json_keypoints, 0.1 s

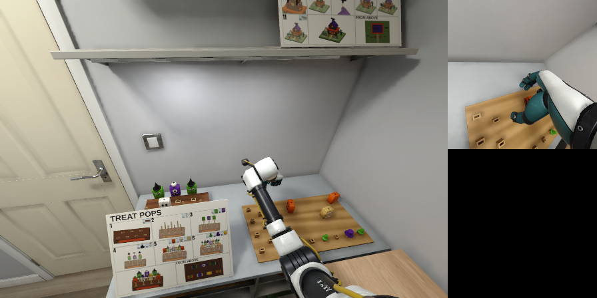R 511 -454 169, 0 0 -100, 51 -86 0, 63, tips 15 8 124, 24 86 126, 6 86 125, -10 40 66, -21 39 60. Base. Head -23 33. Camera 75 -38 759, 77 -33 -55, -40 -92 0
{"arm": {"points": [510.9, -453.6, 289.1, 489.9, -417.8, 169.1, 532.3, -489.3, 169.1], "thumb": [15.2, 7.8, 124.3], "index": [23.7, 85.9, 125.6], "middle": [6.4, 85.8, 125.5], "ring": [-9.9, 40.5, 65.8], "little": [-21.4, 38.8, 59.6]}, "base": [0.0, 0.0, 0.000], "head": [-0.409, 0.574]}

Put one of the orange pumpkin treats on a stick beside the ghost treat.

{"arm": {"points": [488.8, -498.2, 267.1, 460.9, -467.5, 147.2, 516.8, -528.5, 147.1], "thumb": [15.2, 7.4, 124.4], "index": [23.7, 86.7, 125.5], "middle": [6.4, 86.7, 125.4], "ring": [-9.9, 40.6, 65.8], "little": [-21.2, 38.8, 59.6]}, "base": [-0.1, -0.2, 0.000]}
